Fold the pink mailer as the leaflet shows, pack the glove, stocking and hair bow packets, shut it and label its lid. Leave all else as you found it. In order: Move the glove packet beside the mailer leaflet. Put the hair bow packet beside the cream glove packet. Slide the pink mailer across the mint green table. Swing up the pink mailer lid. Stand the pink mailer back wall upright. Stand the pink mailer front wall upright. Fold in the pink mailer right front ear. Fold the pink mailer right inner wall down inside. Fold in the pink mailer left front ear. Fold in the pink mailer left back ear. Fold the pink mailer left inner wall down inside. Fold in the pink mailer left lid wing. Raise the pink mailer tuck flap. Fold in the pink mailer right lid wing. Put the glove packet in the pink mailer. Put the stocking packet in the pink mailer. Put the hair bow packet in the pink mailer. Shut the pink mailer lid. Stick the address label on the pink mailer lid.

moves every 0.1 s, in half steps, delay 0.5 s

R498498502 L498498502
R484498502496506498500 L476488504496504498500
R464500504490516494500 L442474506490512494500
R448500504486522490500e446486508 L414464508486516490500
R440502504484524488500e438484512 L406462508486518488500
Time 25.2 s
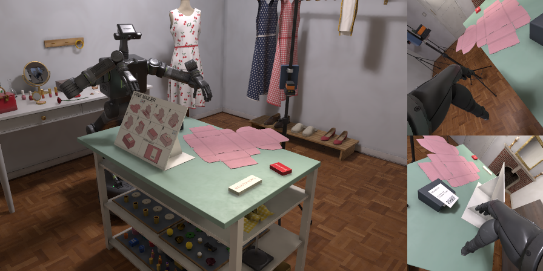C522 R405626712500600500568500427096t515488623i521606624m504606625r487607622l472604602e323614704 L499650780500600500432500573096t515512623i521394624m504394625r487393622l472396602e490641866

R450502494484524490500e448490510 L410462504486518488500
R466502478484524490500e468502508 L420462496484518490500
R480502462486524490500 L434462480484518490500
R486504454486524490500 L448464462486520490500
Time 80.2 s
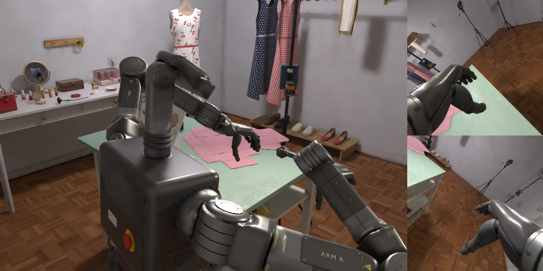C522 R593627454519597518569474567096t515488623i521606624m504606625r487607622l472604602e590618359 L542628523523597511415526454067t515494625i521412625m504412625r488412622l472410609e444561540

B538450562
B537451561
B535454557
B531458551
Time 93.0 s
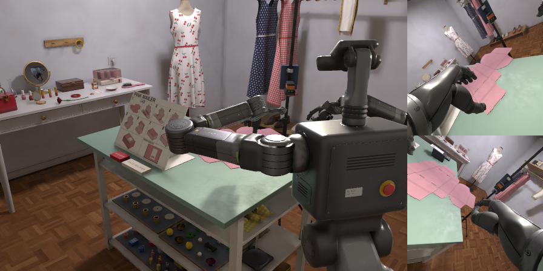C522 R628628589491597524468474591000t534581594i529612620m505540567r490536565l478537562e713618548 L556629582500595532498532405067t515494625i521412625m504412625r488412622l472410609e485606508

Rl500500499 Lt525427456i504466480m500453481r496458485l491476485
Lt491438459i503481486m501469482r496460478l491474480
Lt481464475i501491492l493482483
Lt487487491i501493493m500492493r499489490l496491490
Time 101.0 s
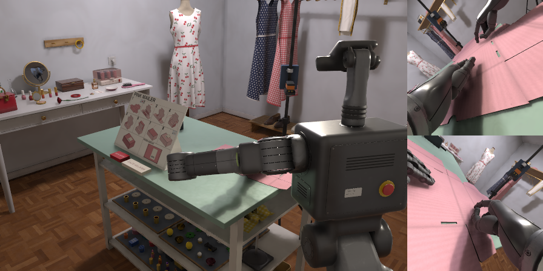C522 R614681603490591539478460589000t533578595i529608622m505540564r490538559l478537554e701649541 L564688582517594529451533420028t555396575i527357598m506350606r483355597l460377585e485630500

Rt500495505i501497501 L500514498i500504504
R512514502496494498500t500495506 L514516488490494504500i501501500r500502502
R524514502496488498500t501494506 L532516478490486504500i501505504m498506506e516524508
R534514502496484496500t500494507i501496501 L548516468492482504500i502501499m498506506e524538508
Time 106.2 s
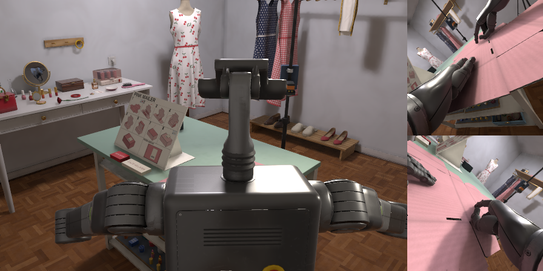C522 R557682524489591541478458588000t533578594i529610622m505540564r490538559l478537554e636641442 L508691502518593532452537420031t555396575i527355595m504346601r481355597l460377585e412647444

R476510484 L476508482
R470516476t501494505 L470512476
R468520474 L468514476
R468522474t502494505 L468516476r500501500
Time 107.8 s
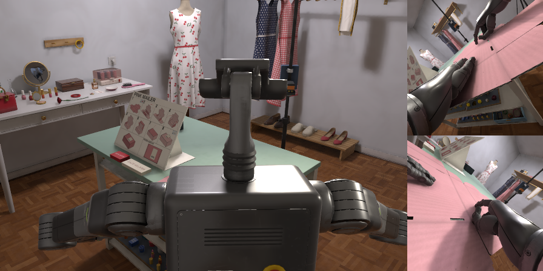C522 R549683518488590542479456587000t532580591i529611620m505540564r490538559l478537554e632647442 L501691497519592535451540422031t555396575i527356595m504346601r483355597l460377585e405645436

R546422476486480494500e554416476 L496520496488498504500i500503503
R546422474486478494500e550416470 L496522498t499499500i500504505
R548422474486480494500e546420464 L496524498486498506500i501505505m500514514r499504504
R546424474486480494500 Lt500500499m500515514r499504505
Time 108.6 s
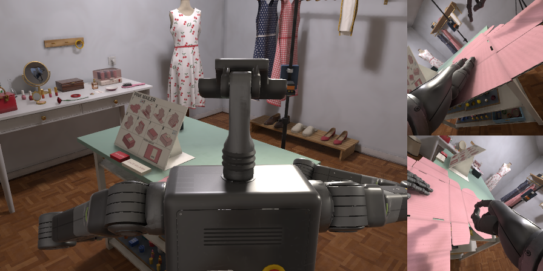C522 R560658511488595529461469587000t533578595i529610621m505540564r490538559l478537554e645625440 L501692497520592534451539422031t555396574i526355595m503345600r482354596l460377585e405645436

L496524498484498506500m501517516
Li501506507
Li501506506
Li501507507m501517516
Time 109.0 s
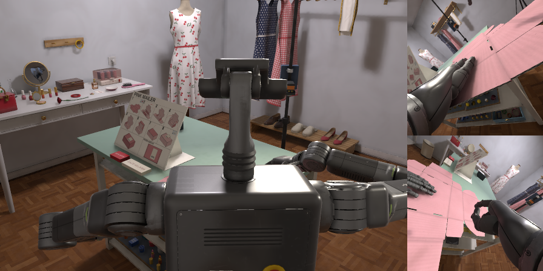C522 R566649507487596523454474585000t533578595i529610621m505540564r490538559l478537554e650615434 L501692496519592534451539422031t556396574i526355595m504345600r482354596l460377585e405645436

Li501506506
R500502506 Li501507507m501518517
R500504508 L496526496r499504504
Lm502518517
Li501507508r499505505
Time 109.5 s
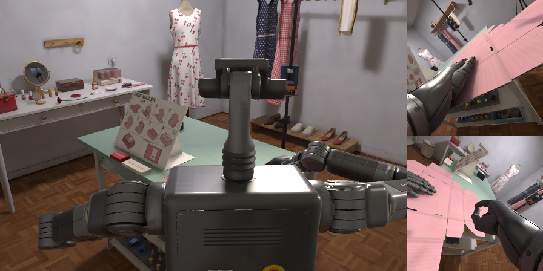C522 R566649507487596523454474585000t533578595i529610621m505540564r490538559l478537554e650615434 L501691497520592534451539422031t556396574i527355596m504346600r482354596l460377585e405645436

hold
Lm502518517
Lm502518516
R512512508506498504500
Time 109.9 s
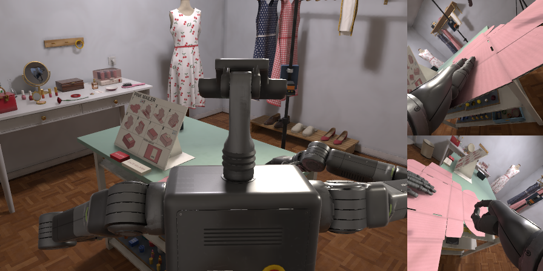C522 R566650508487597523454474585000t533578595i529610621m505540564r490538559l478537554e650615434 L501691497520592534451539422030t556396574i527356596m504346601r482355597l460377585e405645436

R532528516518494512500
R548540520528492520500 Li501507507m501518516
R552542520532490522500
R546538518528492518500
R536532516522494516500 Li501507507
R528526514518494514500 Lm502519516
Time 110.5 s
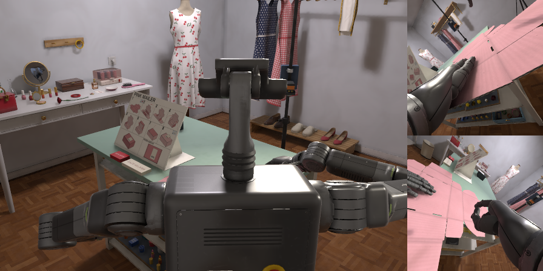C522 R566650508486596524454472584000t533578595i529610621m505540564r490538559l478537554e650616433 L501691497520592534451539422030t556396574i527356597m504346602r482355597l460377585e405645436

R526526514518492512500
R526526514518492512500
R528528514516494512500
R532530514518496512500
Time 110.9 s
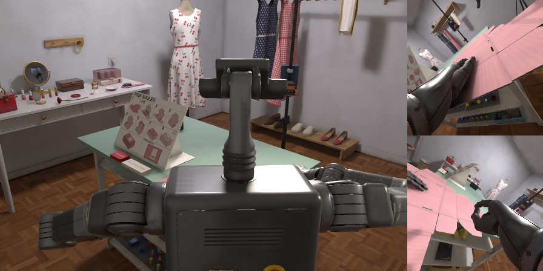C522 R576658513472587541454450574000t533578595i529610621m505540564r490538559l478537554e655616420 L501691497520592534451539422030t556396574i527357597m504346602r482355597l460377585e405645436

R538534518522494516500 Li500507507m502519517
R544542522526492518500
R546550524530492520500
R542560524530492522500 Lm502519517
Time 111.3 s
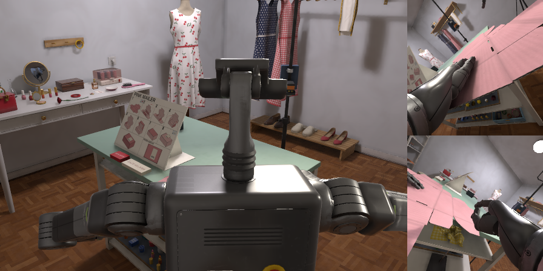C522 R581663515462577550456437564000t533578595i529610621m505540564r490538559l478537554e654623415 L501691497520592534451539422030t556396574i527357597m504347602r482355597l460377585e405645436

R522572522530496522500e432602518
R502584520530502522500
R488594518528506522500
R484594518526506522500 Li501507508
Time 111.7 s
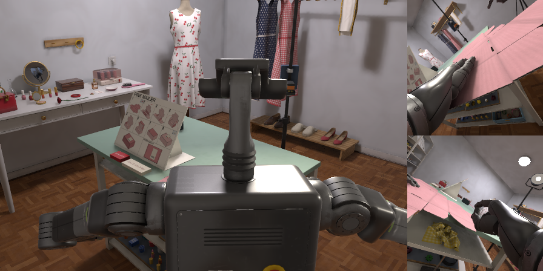C522 R589669519452564559461424551000t533578595i529610621m505540564r490538559l478537554e650636411 L501691497520592534451539422030t556396574i527357597m504347602r482355597l460377585e405645436

R472582524522504518500
R460560532516504514500
R448532544510502510500 Li501507507
R440512548506500504500 Li501506506
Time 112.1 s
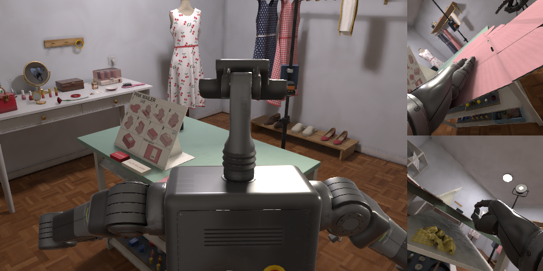C522 R594683523441542569473409532000t533578595i529610621m505540564r490538559l478537554e637656414 L501691497520592534452539422030t556396574i527357597m504347602r482355597l460377585e405645436

R452500540504500502500
R478498520 Li500507507
R496500506
hold
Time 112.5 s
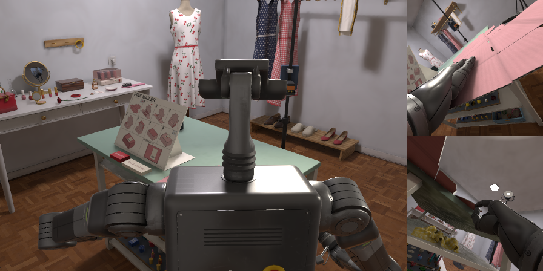C522 R589698528439521577487402517000t533578595i529610621m505540564r490538559l478537554e616669427 L501691497520592534452539422030t556396574i527356597m504347602r482355597l460377585e405645436

hold
Lr499504505
hold
hold
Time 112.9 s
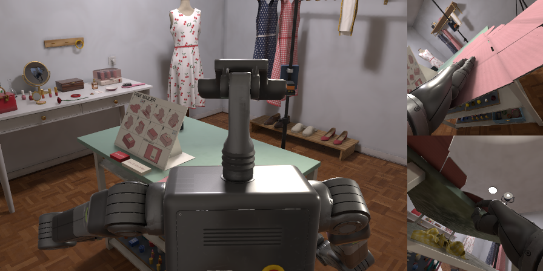C522 R579699535439517577490401513000t533578595i529610621m505540564r490538559l478537554e607670437 L501691497520592534451539422030t556396574i527357597m504347602r482355597l460377585e405645436

R502502500 Lr499503503
hold
hold
Lr499503504
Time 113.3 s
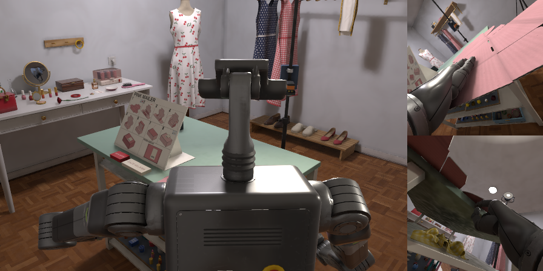C522 R580699535439517577489401513000t533578595i529610621m505540564r490538559l478537554e607670437 L501691497520592534451539422030t556396574i527357597m504347602r482355598l460377585e405645436

hold
R498492502 Lr499503503
R496468500498496498500
R492444496494492496500 Lr499503503
R486432496490482492500 Li500506507
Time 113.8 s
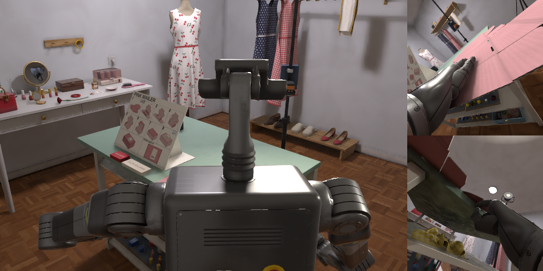C522 R580699535439517577489401513000t533578595i529610621m505540564r490538559l478537554e607670437 L501691497520592534451539422030t556396574i527357597m504347602r482355597l460377585e405645436

R478432496488474488500
R472438498486470486500 Lm502518516
R464446498486470484500 Lr499502502
R458454496486472482500 Li500507507r499502501
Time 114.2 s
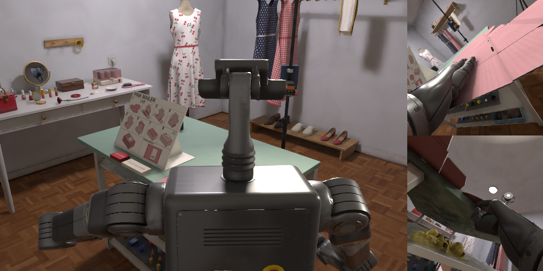C522 R580697535438518577489402514000t533578595i529610621m505540564r490538559l478537554e609670435 L501691497520592534451539422029t556396574i527357597m504347602r482355598l460377585e405645436

R452460492484476480500
R444466484484478476500i502504498 Li500506506r500502501
R438474478484482474500 Li500505505r500501500
R438482466484486474500i503505498 Lr499500499
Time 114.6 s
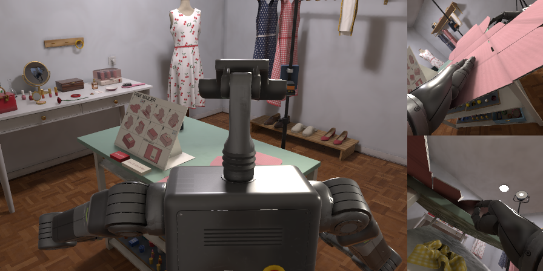C522 R575684533429529565479404519000t533578595i528608622m505540564r490538559l478537554e622664431 L501691497520592534452539422029t556396574i527357597m504347602r482356599l460377585e405645436

R440486456484490472500i503504498 Lm502517516r499500497
R448488448484496470500 Lm502517516r499499496
R458486446484502470500i503502499 Lr499498495
R466486450484506468500 Lm502517516r500502499
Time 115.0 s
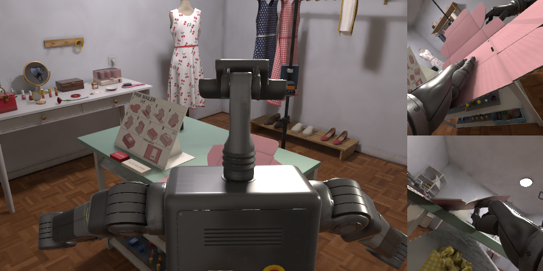C522 R566677530424545547462411524000t533578595i527608622m505540564r490538559l478537554e630655434 L501691497520592534452540422029t556396574i527357598m504347602r482356599l460377585e405645436

R472486456484506468500i503500500 Li500507507m502517516r501502502
R480490466486504474500i504499500 Lr501502504
R482494472488504478500 Lr501500503
R484496476488502480500i503498501 Li500508508m502518516
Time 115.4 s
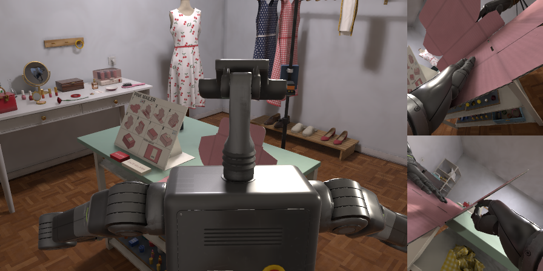C522 R555674522432564536444423531000t533578595i528611621m505540564r490538559l478537554e638645434 L501691497520592534452539422031t556396574i527356596m504346601r482355595l460377585e405645436

R482498476488502482500 Lm501518516
R482502476488504482500i502498501 Li499508509m501519517r500501502
R484504476488504480500 Lm501520517r500502503
R498502490
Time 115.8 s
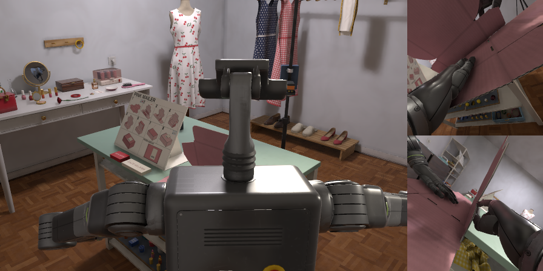C522 R550672512448580531432439541000t533578595i528612620m505540564r490538559l478537554e645628438 L501692497520592533452539422031t556396574i527356595m505345601r482355595l460377585e405645436

R516500512504496502500i502498500 Lm501520517
R530498528510492512500 Lm501520518r500502503
R542500532512492516500 Lm501521518
R544506528512494516500e518590442 Li499508509r500501501
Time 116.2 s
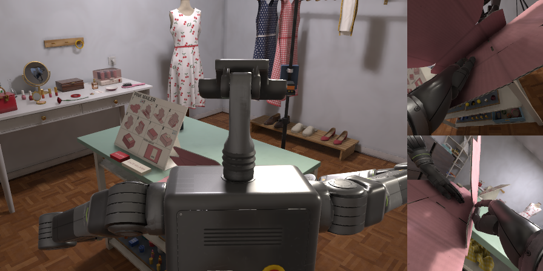C522 R547672507459588525427452548000t533578595i529611621m505540564r490538559l478537554e644609446 L501691497520592534452539422030t556396574i527356596m505346601r482354596l460377585e405645436

R544514522510496516500i500498501 Lm501520518r500502502
R544516518510496518500i500497501 Li499508508m501520518
R556526504508496514500 Li499509509r500502503
R568534490506498510500i500499501 Li499509508r500501501
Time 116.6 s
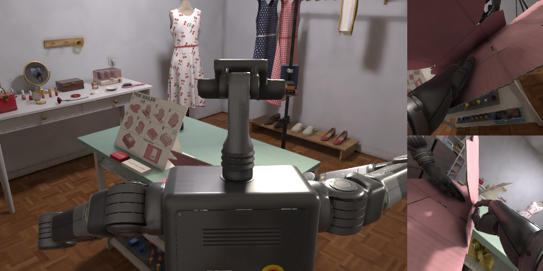C522 R549671507459588525426452547000t533578595i530610621m505540564r490538559l478537554e645609445 L501691497520592534451539422030t556396574i527356596m505346601r482354597l460377585e405645436

R562532472504502504500i499500501 Li500507507
R542524456500504500500i499502500 Lr500500499
R506508448496508494500i499502499 Lr501501500
R472490448494516490500 Lm502520517r501502501
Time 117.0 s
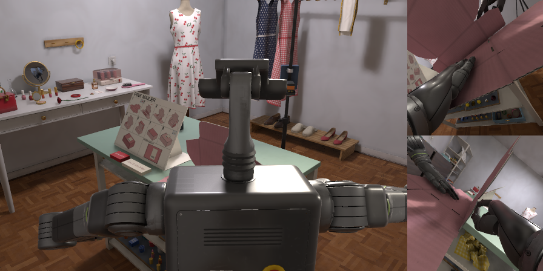C522 R557673512448580529431440541000t533578595i530608621m505540564r490538559l478537554e647625434 L501691497520592534452539422029t556396574i527357597m504347602r482355598l460377585e405645436

R446478456492524488500i500502499 Lr501502502
R438476466490528486500i501502499 Lr501503503
R436476480488530486500e496472540
R436478492484532484500i502502499e484484562 Lr500503503
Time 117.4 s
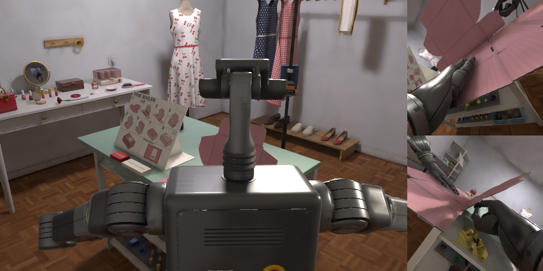C522 R569679507445577532434436539000t533578595i529608622m505540564r490538559l478537554e650629424 L501691497520592534452539422030t556396574i526357597m504347602r482355597l460377585e405645436

R438484504480530482500
R444488516480528482500
R450492530480528482500
R454496540480530484500i501501500 Lr500502503
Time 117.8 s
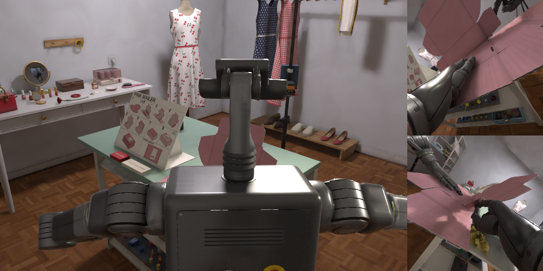C522 R562676497457583535436444553000t533578595i527609622m505540564r490538559l478537554e653623421 L501691497520592534452539422030t556396574i527357597m504347602r483355597l460377585e405645436

R468498532486522490500
R486500516
hold
Li500507507r500502502
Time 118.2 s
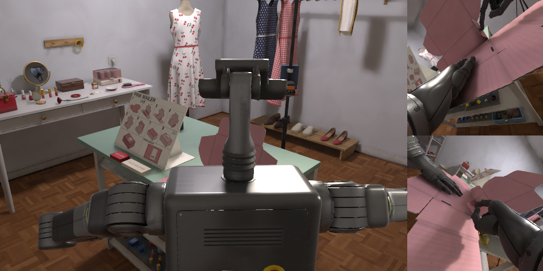C522 R550672497473591532444458571000t533578595i529610621m505540564r490538559l478537554e648622435 L501691497520592534452539422030t556396574i527357597m504347602r483356597l460377585e405645436

hold
Lr499502503
R494486496494496496500i499499500
R486462486486490490500
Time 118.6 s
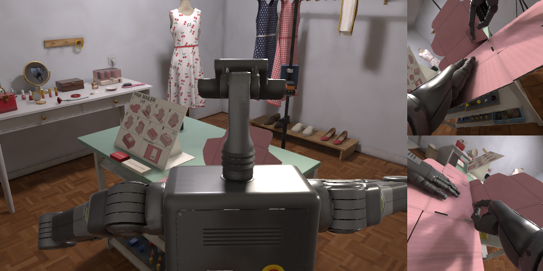C522 R544672502484595526452470583000t533578595i530611621m505540564r490538559l478537554e639624448 L501691497520592534451539422030t556396574i527357597m505347602r483355597l460377585e405645436

R484442476480488492500e496444526 Li499507507r500502502
R492438474480492498500e506444512
R506438474482500508500e518454490
R516436474484506518500
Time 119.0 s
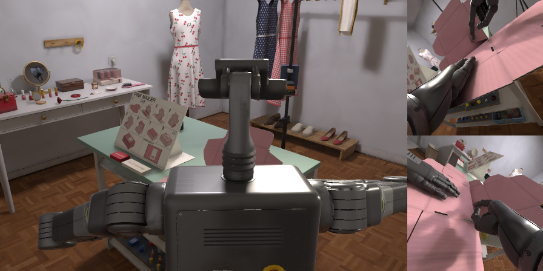C522 R544672502484595526452469582000t533578595i530611621m505540564r490538559l478537554e639624448 L501691497520592534452539422030t556396574i527357597m505347602r483355597l460377585e405645436

R524436474484510524500
R526436476484512524500
R518452482488510518500 Lr499502503
R508476494494506510500
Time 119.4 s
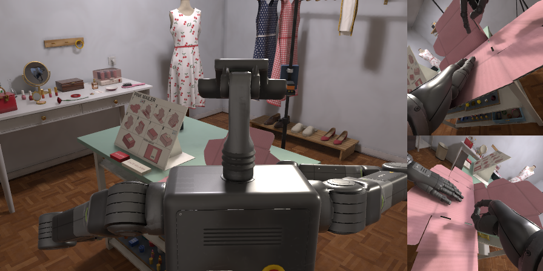C522 R542663497487598515446481582000t533578595i529610621m505540564r490538559l478537554e639616452 L501691497520592534451539422030t556396574i527357597m505347602r483355597l460377585e405645436

Lr499502502
Lr500505505
Lr500506506
Li500507507r500502501
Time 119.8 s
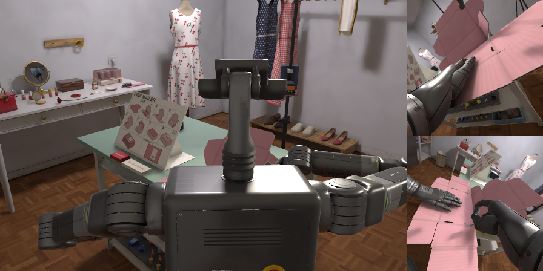C522 R546649491473596505454483587000t533578595i529610621m505540564r490538559l478537554e646609444 L501691497520592534452539422030t556396574i527357597m504347602r482355597l460377585e405645436

Lm501519516r500501500
Lr500501500
R498500504 Lr500501500
Lm501518516r500501499
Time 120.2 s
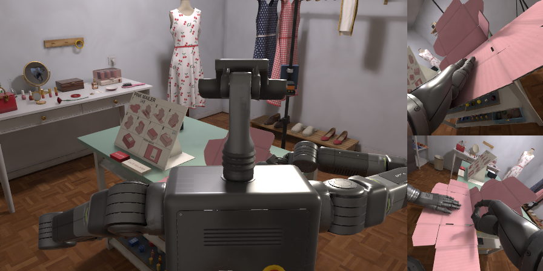C522 R547646490469595504457483589000t533578595i529610621m505540564r490538559l478537554e647608441 L501691497520592534451539422029t556396574i527357597m504347602r482356599l460377585e405645436

Li500506507
Lr500502499
R498500502 Li500506507r500503501
L496524496r500502501
L498508496r500501501
L502490498486496508500r500501502
R500500502 L500472500i500507507r500501502
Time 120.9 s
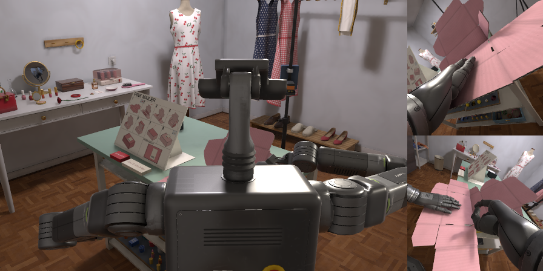C522 R546646490469595504457483589000t533578595i529610621m505540564r490538559l478537554e647608442 L501691497520592534451539422030t556396574i527357597m504347602r482355597l460377585e405645436

L494458500490496504500r500501503e496466526
L478442502492496502500i500498498m501511509
L462430504i500494494m500506504r500500501
L450422504i500494494m499489491r500498498
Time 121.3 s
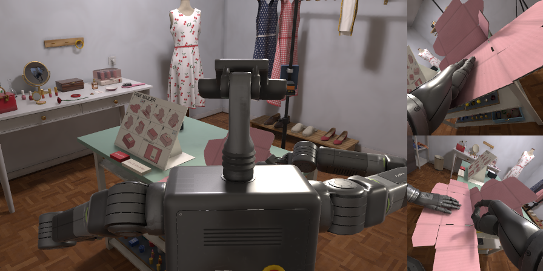C522 R546646490469595504457483589000t533578595i529610621m505540564r490538559l478537554e647608442 L501691497520592533451538421029t556396574i527357598m504347603r482356596l460377585e405645436

L450424504i500497496m499485487
L468450502i500499498m499486487
Lm500493492
L498498500
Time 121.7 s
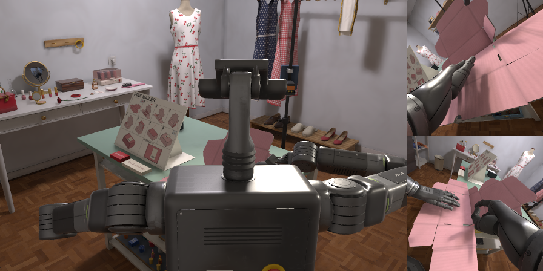C522 R546646490469595503457483589000t533578595i529610621m505540564r490538559l478537554e647608442 L499683497517594529453534419018t556396574i527363604m506363617r482357599l460377585e403639440

L500500500
hold
hold
hold
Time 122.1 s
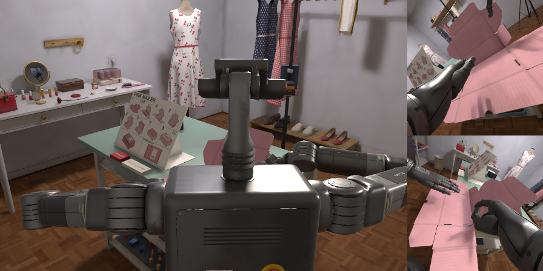C522 R546646490469595503457483589000t533578595i529610621m505540564r490538559l478537554e647608442 L490669498517594528453533418028t556396574i527357598m505350606r482356597l460377585e396628437

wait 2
B500501499
L500500498 B499509492
B497523481
L494500498500500500500 B496537470
B495549461
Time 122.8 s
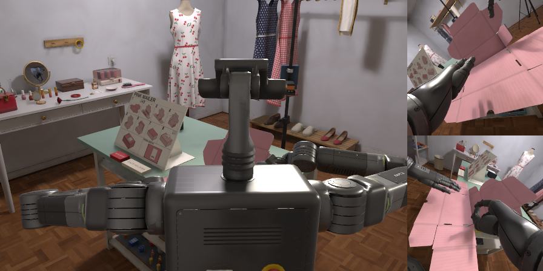C522 R546646490469595503457483589000t533578595i529610621m505540564r490538559l478537554e647608442 L490669498517595528453533418029t556396574i527357597m505347602r482355597l460377585e396628437

B494555456
B494556454
B495552456
B496543463
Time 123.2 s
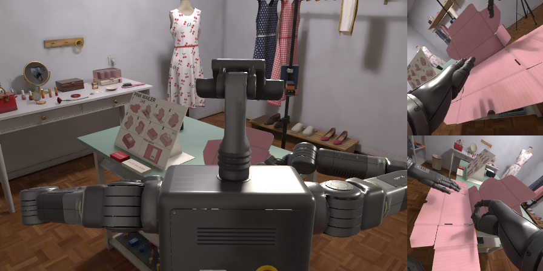C522 R545647489469595504461483590000t533578595i529610621m505540564r490538559l478537554e644608438 L489669498517595527450532420029t556396574i527357597m505347602r482355597l460377585e393628439

B497532474
B498519485
B499509492
B499511487
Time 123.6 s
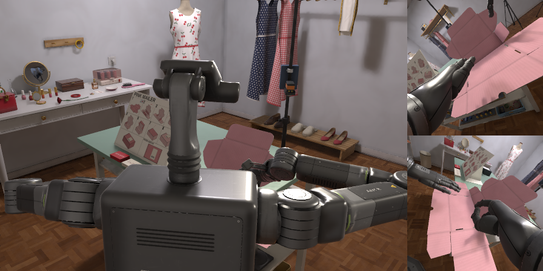C522 R532646482471595509473483595000t533578595i529610621m505540564r490538559l478537554e626608419 L478669499521595525439533427029t556396574i527357597m505347602r482355597l460377585e377628453

B499524474
B499539460
B499550450
B499556445
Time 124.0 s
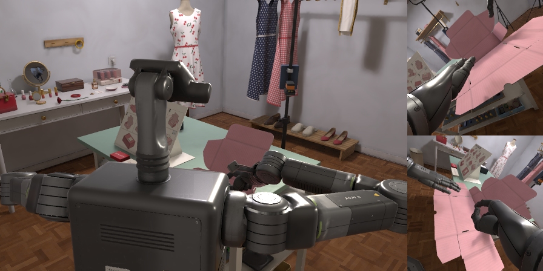C522 R526646480471595511480483596000t533578595i529610621m505540564r490538559l478537554e613608408 L474669501523595523434533432029t556396574i527357597m505347602r482355597l460377585e369628464

B499557443
B499553446
B499545454
B499533465
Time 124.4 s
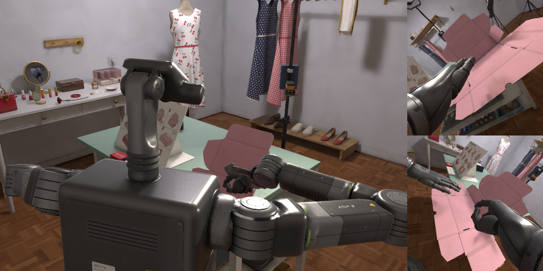C522 R524647477472595513489483598000t533578595i529610621m505540564r490538559l478537554e605608401 L474669503524595521428532438029t556396574i527357597m505347602r482355597l460377585e365628473

B499520479
hold
hold
hold
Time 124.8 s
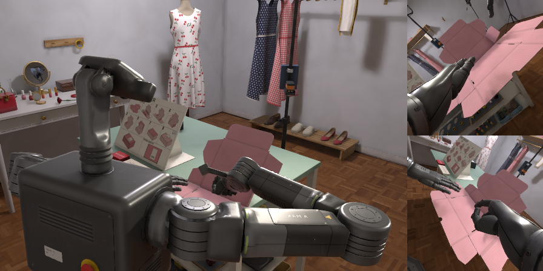C522 R513646475475595518505483598000t533578595i529610621m505540564r490538559l478537554e581608384 L468669508528595517419533451029t556396574i527357597m505347602r482355597l460377585e357628497

hold
hold
hold
hold
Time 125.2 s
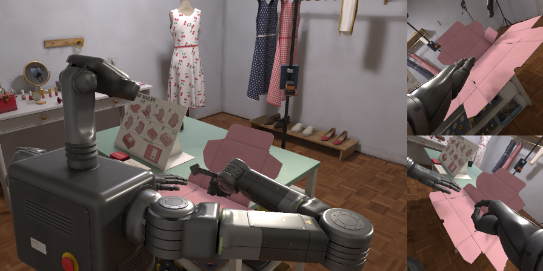C522 R511646474476595519510483598000t533578595i529610621m505540564r490538559l478537554e571608378 L467669510529595515417532455029t556396574i527357597m505347602r482355597l460377585e356628508

hold
hold
Rt500497504i499500501m500500502
Rt498479520i497499502m500497515r500498506l501499502
